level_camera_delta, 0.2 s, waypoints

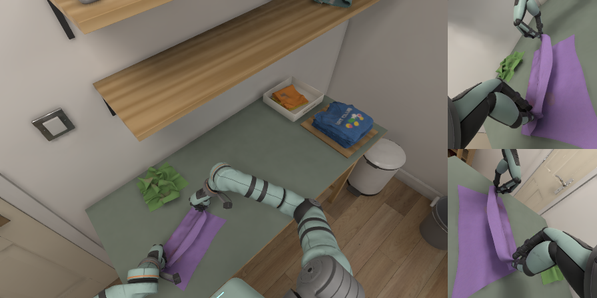R -141 859 409, 0 100 1, -99 0 -12, 0, tips 12 29 104, 19 39 104, 3 38 104. L -260 876 235, 0 100 0, 21 0 -98, 0, tips 12 -25 104, 18 -37 104, 4 -38 105. Base. Camera 1720, -5 78 62, 100 7 0

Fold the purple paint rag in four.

R518514492499500499501t501509497i498493497m500499499 L512509494t502488497i499504498m499502498
